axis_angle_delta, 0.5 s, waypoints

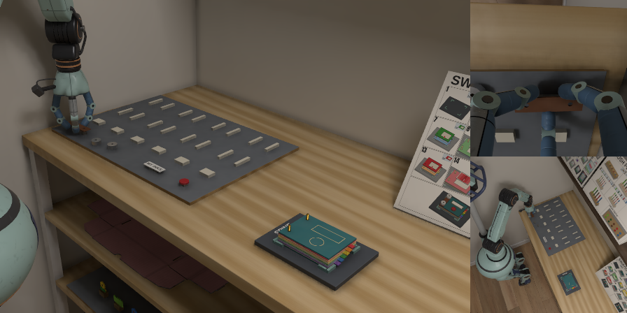R 352 304 33, -1 0 -100, 47 88 0, 29, tips 0 -22 146, 20 11 146, -21 12 147. Base. Camera -264 -878 580, 64 62 -44, 70 -71 2

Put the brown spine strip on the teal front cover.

position: 0.0 0.0 0.7; rotation: -0.19 0.98 0.09 0.1; gripper: 1.4; thumb: 0.0 0.0 0.0; index: -0.1 0.0 0.0; middle: 0.3 -0.3 -0.1
